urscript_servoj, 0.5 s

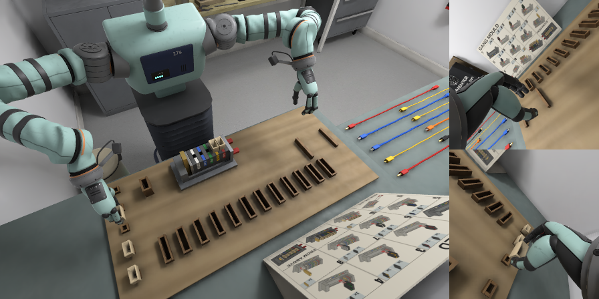R joints 101 88 -86 113 -126 66 -142, 564 -297 102, 0 0 -100, 100 0 0, 19, tips 13 17 104, 13 60 105, 6 37 53. L joints 66 88 -30 121 105 -97 81, 508 299 166, -1 0 -100, -100 0 1, 35, tips 12 -16 104, 18 -63 106, 4 -64 106. Torso joints 170. Camera 864 -145 646, -53 26 -81, 45 89 -1
servoj([1.7629, 1.5397, -1.5067, 1.9669, -2.2026, 1.1506, -2.4703]) # right
rq_move(195) # right
set_thumb([0.013, 0.017, 0.104]) # right
set_index([0.013, 0.060, 0.105]) # right
set_middle([0.006, 0.037, 0.053]) # right
servoj([1.1442, 1.5404, -0.5197, 2.1064, 1.8375, -1.6949, 1.4064]) # left
rq_move(143) # left
set_thumb([0.012, -0.016, 0.104]) # left
set_index([0.018, -0.063, 0.106]) # left
set_middle([0.004, -0.064, 0.106]) # left
set_torso([0.170])

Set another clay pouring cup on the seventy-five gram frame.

servoj([1.9660, 1.3821, -1.5015, 2.1239, -2.2823, 1.4354, -2.2773]) # right
rq_move(243) # right
set_thumb([0.014, 0.030, 0.101]) # right
set_index([0.014, 0.046, 0.102]) # right
set_middle([0.006, 0.037, 0.054]) # right
servoj([1.1471, 1.5420, -0.5185, 2.1063, 1.8411, -1.6967, 1.4068]) # left
rq_move(142) # left
set_torso([0.169])
